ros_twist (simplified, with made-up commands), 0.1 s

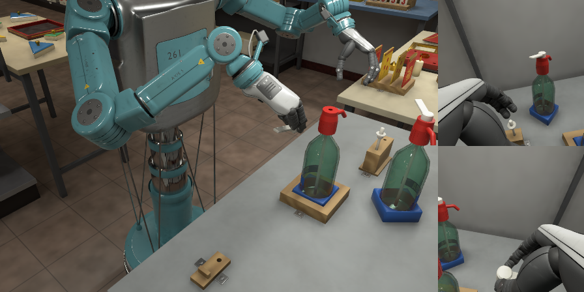R 554 -98 301, 11 49 -86, 97 -25 -2, 10, tips 15 30 124, 16 63 126, 6 45 63. L 530 261 282, 13 -48 -87, -96 -27 0, 55, tips 16 -12 125, 24 -82 126, 6 -82 125. Base. Camera 873 -697 690, -55 62 -56, 75 66 -1

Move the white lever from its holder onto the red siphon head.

right_twist: {linear: {x: 0.052, y: 0.212, z: 0.089}, angular: {x: 0.01, y: 0.02, z: -0.27}}
right_gripper: {position: 0.000}
right_thumb: {thumb_x: 0.000, thumb_y: 0.000, thumb_z: 0.000}
right_index: {index_x: 0.000, index_y: 0.000, index_z: 0.000}
right_middle: {middle_x: 0.000, middle_y: 0.000, middle_z: 0.000}
left_twist: {linear: {x: 0.000, y: 0.000, z: 0.000}, angular: {x: 0.00, y: 0.00, z: 0.00}}
left_gripper: {position: 0.055}
left_thumb: {thumb_x: 0.000, thumb_y: 0.000, thumb_z: 0.000}
left_index: {index_x: 0.000, index_y: 0.000, index_z: 0.000}
left_middle: {middle_x: 0.000, middle_y: 0.000, middle_z: 0.000}
cmd_vel: {linear: {x: 0.000, y: 0.000}, angular: {z: 0.00}}
